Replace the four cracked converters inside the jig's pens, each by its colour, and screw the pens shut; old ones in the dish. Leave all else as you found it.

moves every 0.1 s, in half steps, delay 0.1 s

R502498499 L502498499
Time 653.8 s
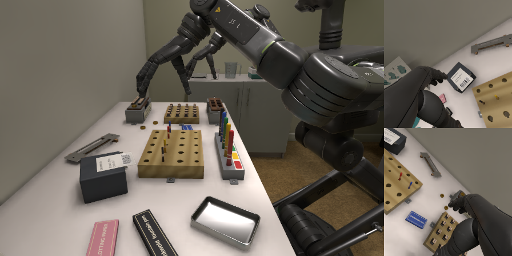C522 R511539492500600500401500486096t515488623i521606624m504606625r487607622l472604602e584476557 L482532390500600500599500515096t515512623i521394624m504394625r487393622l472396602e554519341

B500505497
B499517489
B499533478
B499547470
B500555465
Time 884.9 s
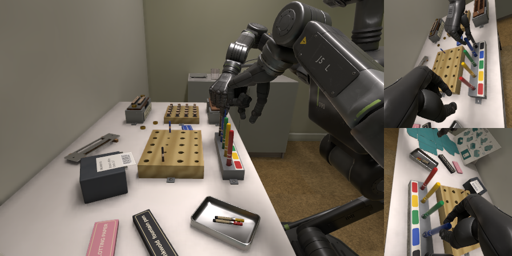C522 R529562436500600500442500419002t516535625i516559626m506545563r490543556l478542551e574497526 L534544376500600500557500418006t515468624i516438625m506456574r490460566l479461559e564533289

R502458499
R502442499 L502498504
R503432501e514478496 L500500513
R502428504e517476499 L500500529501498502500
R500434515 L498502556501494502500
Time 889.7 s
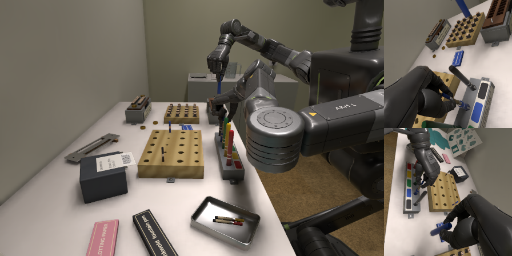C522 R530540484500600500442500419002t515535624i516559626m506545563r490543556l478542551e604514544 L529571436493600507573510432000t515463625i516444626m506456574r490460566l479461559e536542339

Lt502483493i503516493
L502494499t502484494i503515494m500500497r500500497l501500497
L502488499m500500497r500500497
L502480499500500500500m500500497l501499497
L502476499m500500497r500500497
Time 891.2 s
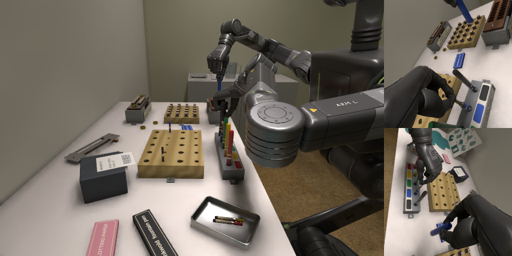C522 R530540483500600500442500419002t515535624i516559626m506545563r490543556l478542551e604514544 L530566436493600507573510432000t514457623i523455622m507455563r490458556l478459551e536540340

L497502499t504485494
L499500498t503505502i495494503m500501512r500503510l501503509
Lt504498500i496496501m500501511
Lt505490497i498505498m500501506r500501505l501501505
L498500496t503482493i501512494m500500497r500499498l500499498
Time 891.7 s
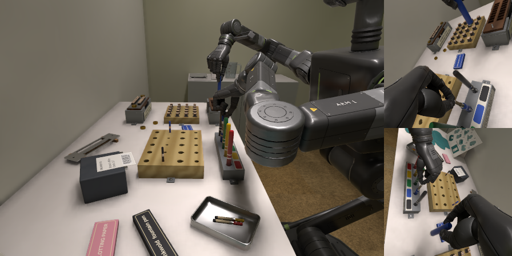C522 R530540484500600500442500419002t515535624i516559626m506545563r490543556l478542551e604514544 L530566436493600507573510432000t514459624i519452624m507457571r490460563l479461557e536540340

L501492497500500500500m500500497r500500497l501500497
Rt502511497 Lt504482493m500500497r500500497l501500498
Lm500500497r500500497l501499498
Li502513494l500500498
L500506496m500500497l500500498
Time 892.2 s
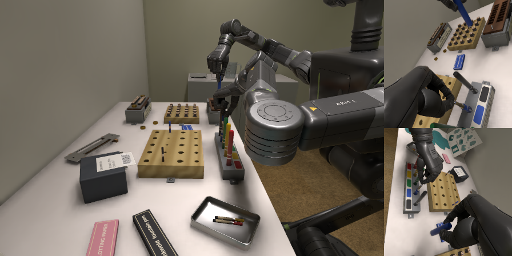C522 R530540484500600500442500419002t515535624i516559626m506545563r490543556l478542551e604514544 L530565437493599507573510432000t512459624i518452623m507456567r490459560l479460555e536539340

Lt505486495i501509496m499500500l501500500
Lt504498498i500497500m500500504r500500502l500500503
L498502496t504508500i499487502m500500506r500500506
Lt502511501i498484503m500500506
Lt501510501i498484503m500500505r500500504l500500502
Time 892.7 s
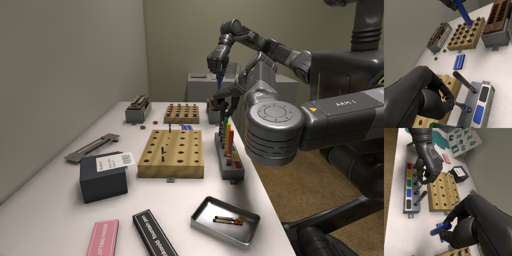C522 R530540484500600500442500419002t515535624i516559626m506545563r490543556l478542551e604514544 L530565437493599507573510432000t514462623i517448624m506457571r490460563l479461556e536540340

Li499491501m500500502l500500502
Lt500501500i499497500m500500501r500500501
Ll500500502
L501502497i500501500
L500506496t501499500i500501500
L498512496
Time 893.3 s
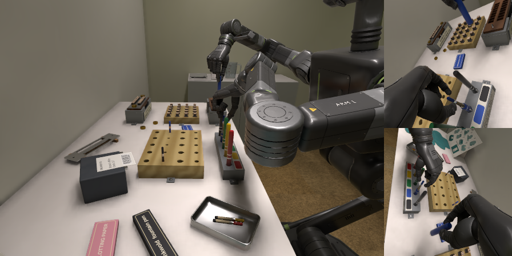C522 R530540484500600500442500419002t515535624i516559626m506545563r490543556l478542551e604514544 L529566436493600507573510432009t514469624i515435626m506457574r490459566l478461559e536540340

L501514497
L501516497500498500500
L503516496
L501512497
hold
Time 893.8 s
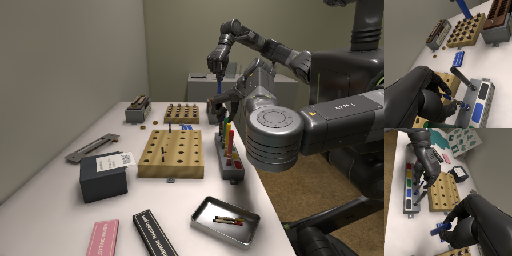C522 R530540484500600500442500419002t515535624i516559626m506545563r490543556l478542551e604514544 L529570436493600507573509433007t515469624i515436626m506457574r490459566l478461560e536542340

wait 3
Lt500499500i500502500
Lt500497500i500504500
Li500505500
Lt500497500i501505500
Lt500497500i501505500
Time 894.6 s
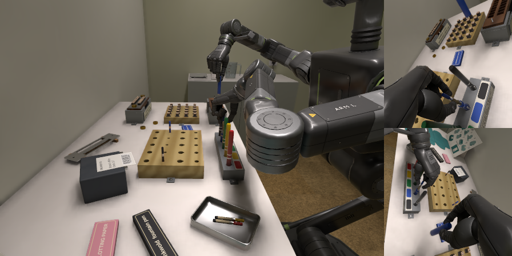C522 R530540484500600500442500419002t515535624i516559626m506545563r490543556l478542551e604514544 L529571436493600507573510433003t515466624i515440626m506457574r490459566l478461560e536543339

Lt500497500i501505500
Lt500497501i501505500
Lt500497501i500503500
Lt500497499i500505498
Lt501490496i502512495m500500498r500500498l501500498
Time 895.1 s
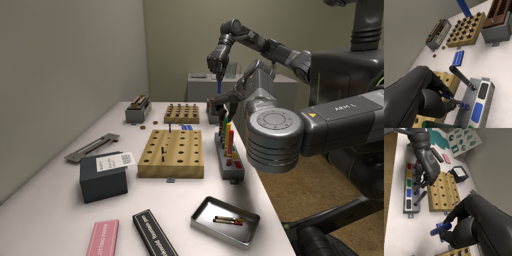C522 R530540484500600500442500419002t515535624i516559626m506545563r490543556l478542551e604514544 L529571436493600507573510433000t515463625i516444627m506457574r490459566l478461560e536543339

Lt502484493i504519492m500500497r500500497
Lt502483493i504519492m500500497l501500497
Lt502483493i500520491m500500497r500500497
Lt502488495i497508496m500500497r500500497l500500498
L496496495t505486495i502510496m500500497l500500498
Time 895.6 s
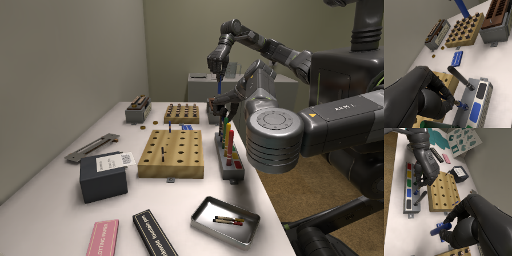C522 R530540484500600500442500419002t515535624i516559626m506545563r490543556l478542551e604514544 L530571436493600507573509432000t511460623i518456622m506456570r490460562l479461556e536543340

L495494494i502509496m500500497r500500497l500500498
L495490494m500500497l500499498
L496484495t507484494i502510495m500500497r500499497l500499498
L496480495m500500497l500499498
Lm500499498l500499498
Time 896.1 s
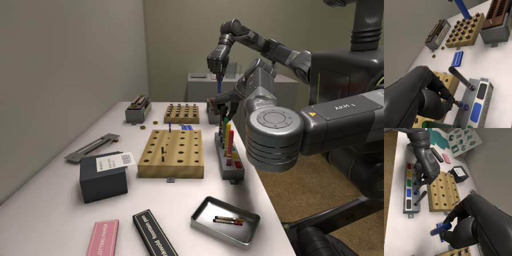C522 R530540484500600500442500419002t515535624i516559626m506545563r490543556l478542551e604514544 L530570436494600507573509432000t509460623i518457622m506456565r491459558l479460553e536542340

Lm500499498r499499498
Ll500499499
Lr499499499
Lr500499499
L501498497500500500500
hold
Lr500499500
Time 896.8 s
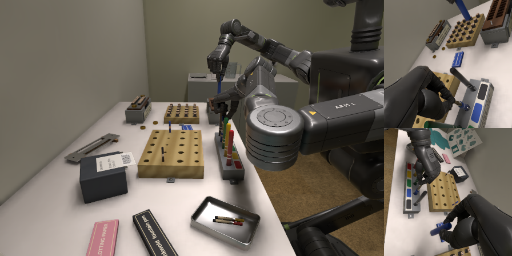C522 R530540484500600500442500419002t515535624i516559626m506545563r490543556l478542551e604514544 L530569436494600507573509432000t509460623i518458622m506455563r490458556l478458551e536542340

hold
L501498497
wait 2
Lt507485495i502508496
Lt507486495
Lt507488495i503505497m500500501r500500501
Lt506497499i501495501m500501505r500501502l501501503
Lt505507501i500484503m500500506r500501505l501503505
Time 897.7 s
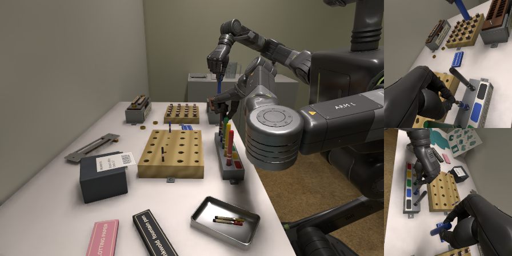C522 R530540484500600500442500419002t515535624i516559626m506545563r490543556l478542551e604514544 L530569436494600506573509432000t509459622i519457622m506455563r490457556l478458551e536542340

Lt502512502i496480504m500502508r500502505l500502504
Li496482503m500500507
Lt500506501i496487502r500500502l500500502
L501496497t501501500i498497500r500500502
L499494498t501500500i499502499m500500501
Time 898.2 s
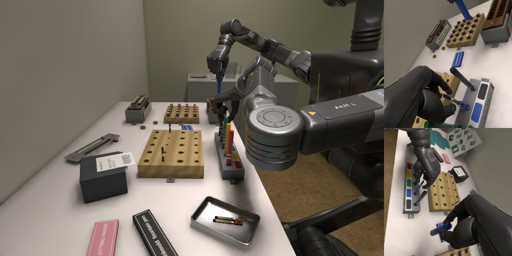C522 R530540484500600500442500419002t515535624i516559626m506545563r490543556l478542551e604514544 L530569436494600506573509432009t513469624i517435626m506457573r490459562l478461556e536542340

L496494497t501499500r500500502l500500502
Lr500500502
L501500497
L502506499i499501500r500501501l501500501
L502512499r500501501
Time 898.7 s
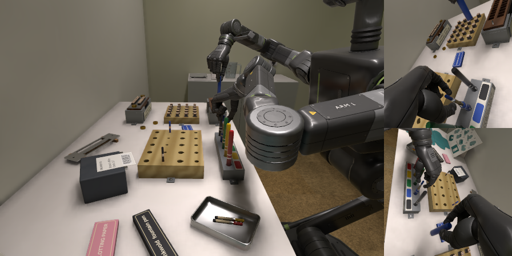C522 R530540484500600500442500419002t515535624i516559626m506545563r490543556l478542551e604514544 L529569436494600506573509432007t514469624i516437625m506456574r490459565l478461559e536542340

L502512499
L503508496
hold
L501500497
Lt501499500
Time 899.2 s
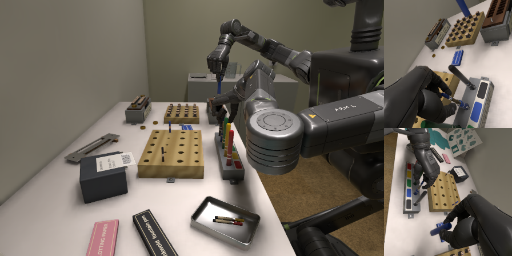C522 R530540484500600500442500419002t515535624i516559626m506545563r490543556l478542551e604514544 L529571436494600506573509432007t514469624i515438625m506456574r490460566l479461559e537543339

Lt501497500i500503500
hold
Lt500497500i500503500
Lt500497500i500504500
hold
Lt500497500i500504500
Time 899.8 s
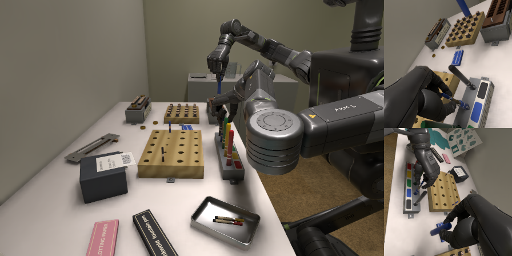C522 R530540484500600500442500419002t515535624i516559626m506545563r490543556l478542551e604514544 L529571436494600506573509432001t515465624i516441625m506456574r490460566l479461559e537543339

Lt500497500i501504500
Li500502500
Li501504498
Lt501494498i501508497m500500498r500500498l500500498
Lt501490496i502512495m500500497r500500497
Li502511496m500500497l501500497
Li502511496m500500497r500500497
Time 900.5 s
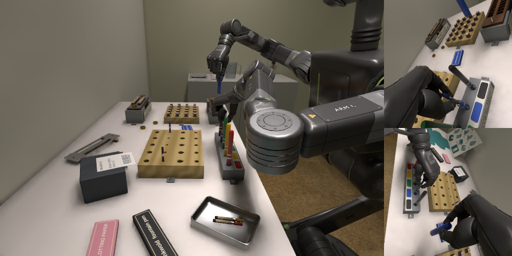C522 R530540484500600500442500419002t515535624i516559626m506545563r490543556l478542551e604514544 L529571436494600506573509432000t515462624i516445625m506456572r490460563l479461558e537543339

Lt501490497m500500497r500500497l501499498
Lm500500497l500500498
Lm500500497r500500497l500500498
hold
Lm500500497r500499497l500499498
hold
L502496499501502502500t502488496i502513495m500500497l500499498
L502496499501514502500t502486495i503515494r499499499
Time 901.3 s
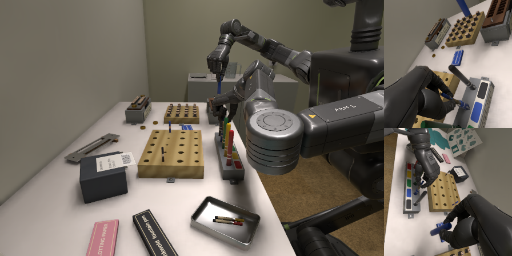C522 R530540484500600500442500419002t515535624i516559626m506545563r490543556l478542551e604514544 L529571436494600506573509432000t515462624i516445625m507456566r491459558l479460553e537543339

L503494496500526500500m500499498r499499499l500499499
L501492497500528500500l500499499
L502490499500522500500i501515494m500499499r500499499
hold
L504490498503504501500
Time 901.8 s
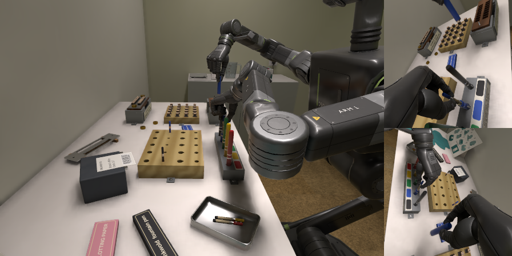C522 R529540483500600500442500419002t515535624i516559626m506545563r490543556l478542551e604514544 L529571436494600507562509422000t516462624i518445625m507455563r490458557l478458551e537543336

hold
hold
hold
L504490498500508500500t501483494i503517493r500499500
L504488498500514500500
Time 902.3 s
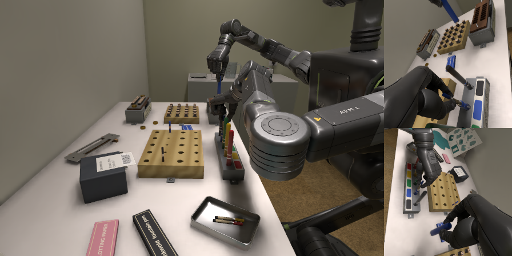C522 R530540484500600500442500419002t515535624i516559626m506545563r490543556l478542551e604514544 L529571436494600508559510420000t516462624i517445625m507455563r490458556l478458551e537543335

L502488499500512500500t501483493i502518492
Lt502482493i501519492
hold
hold
hold
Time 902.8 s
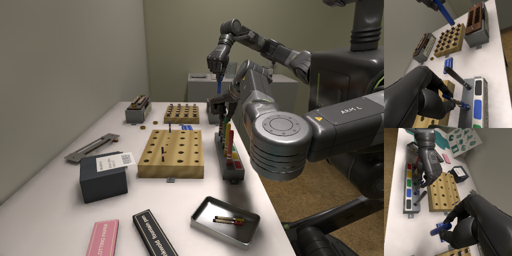C522 R530540484500600500442500419002t515535624i516559626m506545563r490543556l478542551e604514544 L529570436495600508553509416000t515462624i516446626m507455563r490457556l478458551e537543334

L503490496500506500500t503479491i504520491
L503488496500510500500
L501488497500508500500
L501498497500504500500
hold
hold
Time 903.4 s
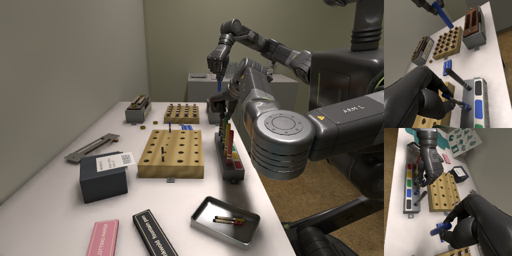C522 R530540484500600500442500419002t515535624i516559626m506545563r490543556l478542551e604514544 L529569436495600509549510413000t515462624i516446626m507455563r490457556l478458551e537542334

L503500496
L503492496t503483494i503517493
L503482496t503486495i503515494
L502458495t502488496i502513495
L501434493t502488496i502511496e493454503
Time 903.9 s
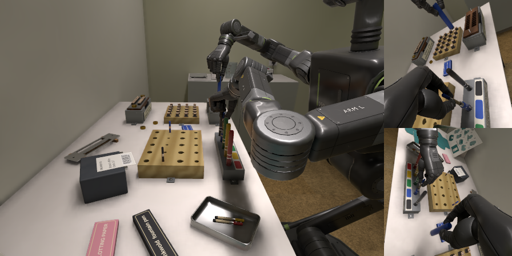C522 R530540484500600500442500419002t515535624i516559626m506545563r490543556l478542551e604514544 L529568436495600509549510413000t515462624i516446626m507455563r490457556l478458551e537542334

L499416483t501489496
L498414468t502490497i502510497
L494430445t501490497
L490456423t501491497i501510496
L487478402i501509496
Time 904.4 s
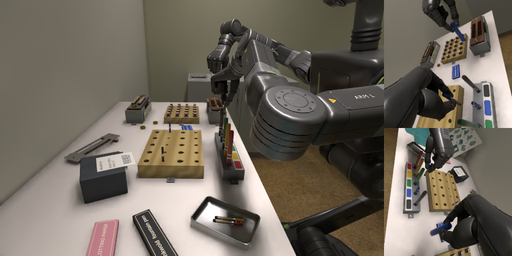C522 R530540484500600500442500419002t515535624i516559626m506545563r490543556l478542551e604514544 L528549430495600509549510413000t516462624i517445626m507455563r490457556l478458551e537531330

L485492392
L485496388
L485498388
L485500388
L486506390500498500500e570508414
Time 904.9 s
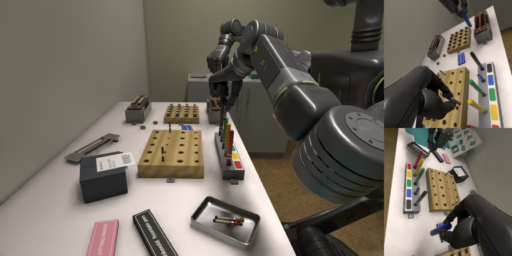C522 R530540483500600500442500419002t515535624i516559626m506545563r490543556l478542551e604514544 L524547403495599509549510413000t516462624i516445625m507455563r490457556l478458551e548533306

L488518393502496504500e578510417
R502498499 L488536398504494509500
L490552403506492513500
L490562408508490516500
L492566411508488516500
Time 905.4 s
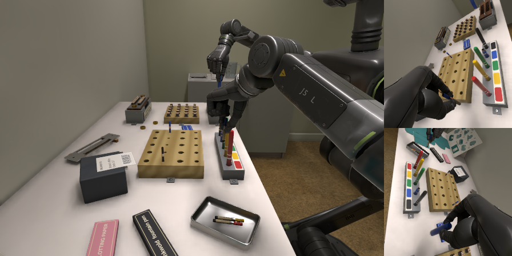C522 R530540484500600500442500419002t515535624i516559626m506545563r490543556l478542551e604514544 L520552379491599511551514415000t516462624i516445625m507455563r490457556l478458551e570538285

L492568411508488516500
L493566413508490516500
L492564417508490516500
L492552431509490514500
L494538450507492510500
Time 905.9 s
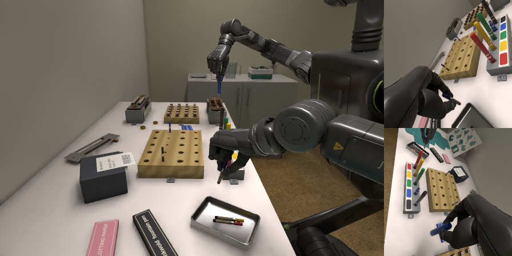C522 R530540483500600500442500419002t515535624i516559626m506545563r490543556l478542551e604514544 L517571354474595517556529422000t516462624i516445625m507455563r490457556l478458551e598536273

L498520472
L499508489
Lt500492497
hold
hold
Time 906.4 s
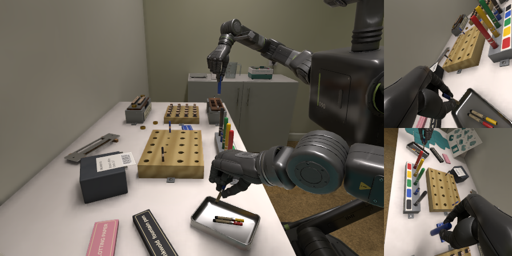C522 R530540483500600500442500419002t515535624i516559626m506545563r490543556l478542551e604514544 L516577347469593518557534425000t516462624i516445625m507455563r490457556l478458551e604533271

Li501508498
L500498500501500502500
L500502500t501489497i502510497
L502508499i502512496
L503516501t500488496
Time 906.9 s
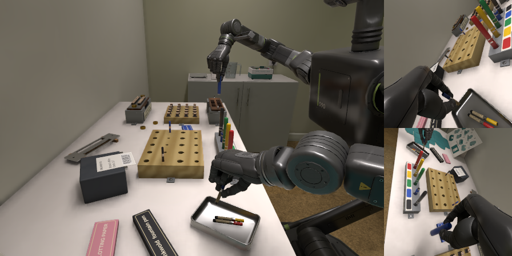C522 R530540483500600500442500419002t515535624i516559626m506545563r490543556l478542551e604514544 L516577347468593519557534425000t516462624i516445626m507455563r490457556l478458551e604533271

L501524502
L500530500
L500534500
L500528500
L502520499
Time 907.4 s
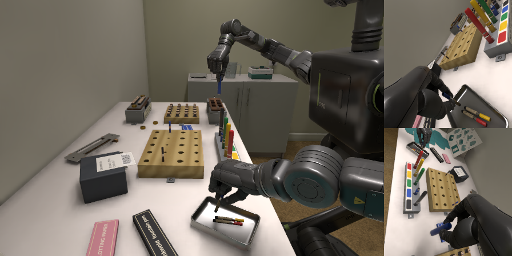C522 R530540483500600500442500419002t515535624i516559626m506545563r490543556l478542551e604514544 L516584347468593519557534425000t515462624i516445626m507455563r490457556l478458551e604534272

L502512499t501495498i501506498
Lt500501500i500501500
Li500499500
Lt500501500i500498500
Lt500502500i500498500
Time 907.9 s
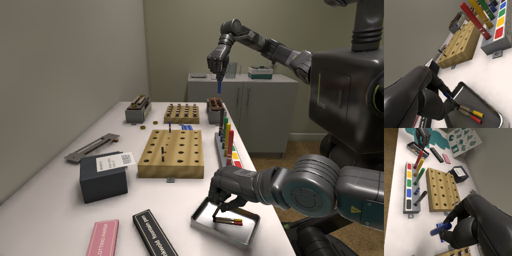C522 R530540483500600500442500419002t515535624i516559626m506545563r490543556l478542551e604514544 L516587347468593519557534425000t515464624i516444626m507455563r490457556l478458551e603535272

L500498500t500503500i500497500
Lt500505500i499494499m500502503r500501502l500502502
Lt500503500i499495499m500502505r500502506l501503503
Lm500501508r500501505l500502505
Li500499500r500501503
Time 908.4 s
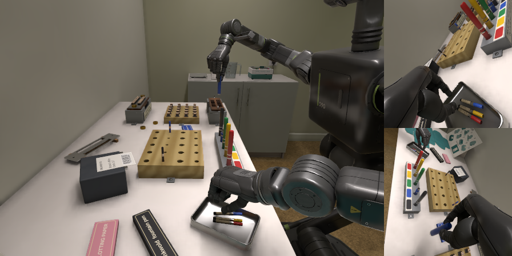C522 R530540483500600500442500419002t515535624i516559626m506545563r490543556l478542551e604514544 L516587347468593519557534425005t515468624i516439625m507457565r490458558l478460553e603535272

Lm500500504r500500502l500500502
Li500501500m500500502r500500502l501500502
Lm500500502r500500502
Lm499500502r500500502
L502492499m499500502r500500502l500500502
L505484497
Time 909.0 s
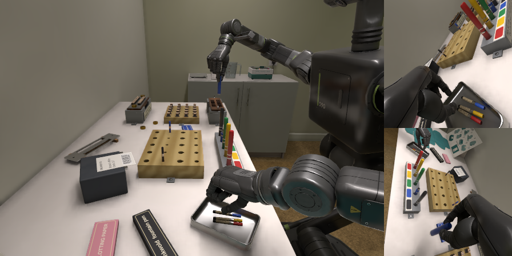C522 R530540483500600500442500419002t515535624i516559626m506545563r490543556l478542551e604514544 L516587347468593519557534425006t515468624i515438625m506457573r490459564l479461558e603535272

L508466498r500501501
L509444500r500501501l500500501
L504426509
L497416521
L487422543499500498500
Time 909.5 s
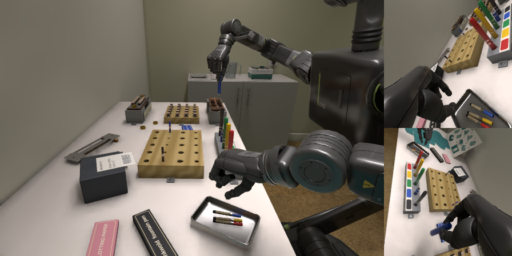C522 R530540483500600500442500419002t515535624i516559626m506545563r490543556l478542551e604514544 L517576348468593519557534425006t515468624i515438625m506457574r490460566l479461560e605532271

L476444566497498495500e423534518
L467470586497496493500
L460486598497496493500
L460496607498496492500
L460498609498496492500
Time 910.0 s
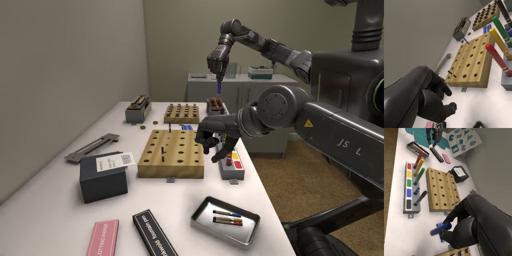C522 R530540483500600500442500419002t515535624i516559626m506545563r490543556l478542551e604514544 L511564365472595516560530426006t515468624i515438625m506457574r490460566l479461560e584541278

L460498609497494493500
L461498606497494493500
L461496606497496495500e408506596
L461496606497496495500e416498599
L461496606497496495500e427494603
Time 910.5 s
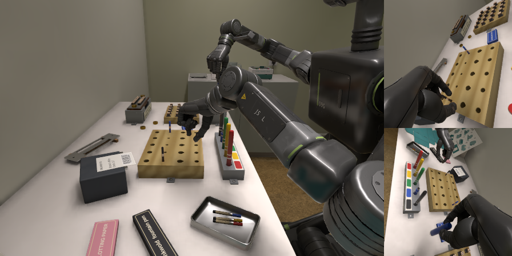C522 R529540484500600500442500419002t515535624i516559626m506545563r490543556l478542551e604514544 L499564396479597512565523428006t515468624i515438625m506457574r490460566l479461560e556548301

L461498606498496492500
L460496605498496492500
L460498605498496492500
L461496606497496495500
L460498605497496495500
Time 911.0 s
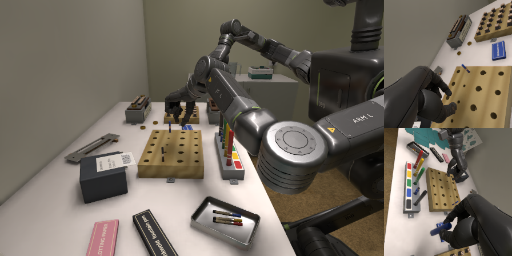C522 R530540484500600500442500419002t515535624i516559626m506545563r490543556l478542551e604514544 L489564423487599509569516430006t515468624i515438625m506457574r490460566l479461560e540546329

L461498602497496495500
L462502597499496494500
L469510581499496494500
L477524559e502484570
L488530530500498500500e501488535
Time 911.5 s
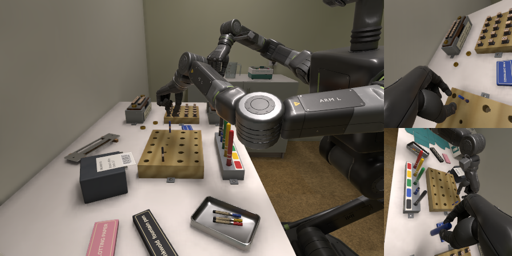C522 R530540484500600500442500419002t515535624i516559626m506545563r490543556l478542551e604514544 L480566448493600506573509432006t515468624i515438625m506457574r490460566l479461560e535540358

L493528510e501494511
L499518498
hold
hold
L502496499
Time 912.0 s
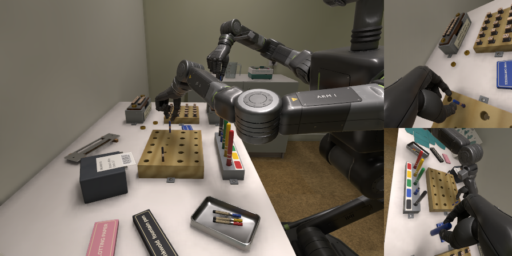C522 R530540484500600500442500419002t515535624i516559626m506545563r490543556l478542551e604514544 L478572451493600506573510432006t515468624i515438625m506457574r490460566l479461560e535539362

hold
L502498499
L501502497e498496501
L501510497e497494499
L501520497e498494496
L504530498e501504497
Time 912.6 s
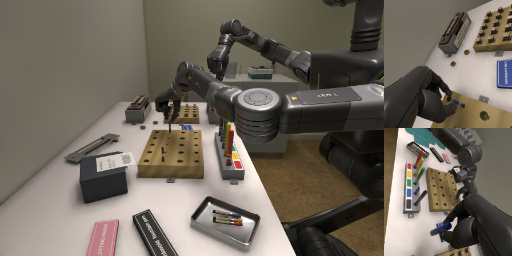C522 R530540484500600500442500419002t515535624i516559626m506545563r490543556l478542551e604514544 L478573451493600506573510432006t515468624i515438625m506457574r490460566l479461560e535538361

L503534496
L503534496
L501526497
L501516497
hold
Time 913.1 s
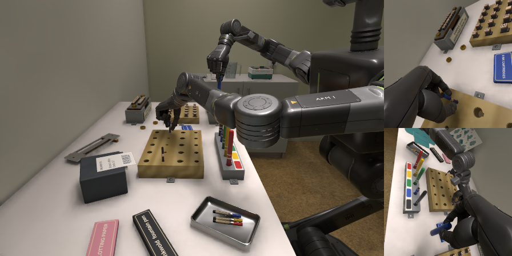C522 R530540484500600500442500419002t515535624i516559626m506545563r490543556l478542551e604514544 L478581451493600506573510432006t515468624i515438625m506457574r490460566l479461560e536541360

hold
hold
Lt500496500i500505500
hold
Lt500496500i500505500
L502498499t500496500i501505500
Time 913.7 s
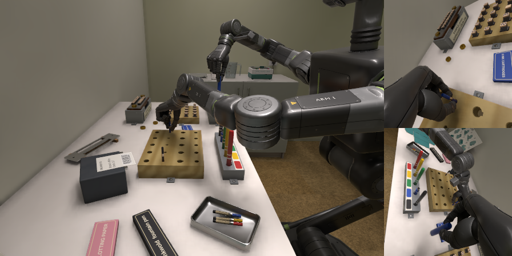C522 R530540484500600500442500419002t515535624i516559626m506545563r490543556l478542551e604514544 L478582450493600506573510432000t515465624i516442626m506457574r490460566l479461560e536542360

Li501505500
Lt500498500i500503500
Lt501497499i501505498
Lt501492497i501508496m500500498r500500498l500500498
Lt501489496i502511495m501500497r500500497l501500497
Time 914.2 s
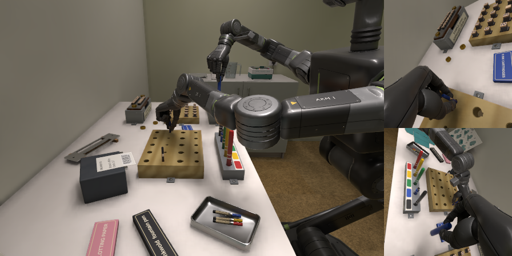C522 R530540484500600500442500419002t515535624i516559626m506545563r490543556l478542551e604514544 L478582451493600506573510432000t515464624i516445626m506457574r490460566l479461560e536542361

hold
L501494497m500500497r500500497l501499497
L501488497m500500497r500500497
L501478497m500500497l500500498
L504466498m500500497r500500497l500500498
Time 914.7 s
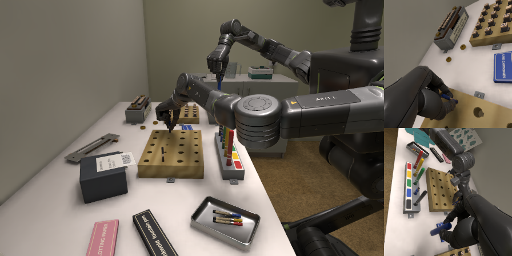C522 R530540484500600500442500419002t515535624i516559626m506545563r490543556l478542551e604514544 L478581450493600506573510432000t515463624i516446625m506457569r491460561l479460555e536542361

L504454498
L504440498t502489497m500500497r500499497l500499498
L509430496
L523422492m500500497l500499498e495458489
L546426485m500499498r499499499e494460474
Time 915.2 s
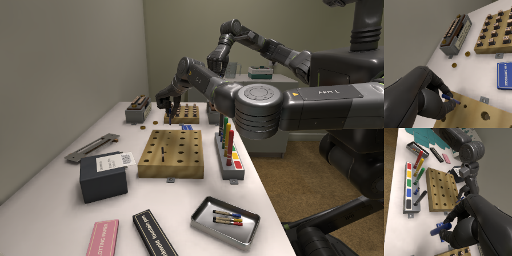C522 R530540484500600500442500419002t515535624i516559626m506545563r490543556l478542551e604514544 L479568450493600506573510432000t515463624i516446625m507457565r491459558l479460553e535536360

L569436479e496470462
L586450475e498480457
L595454471i502510497m500499499r500499499l500499499
L597458470
L599460471
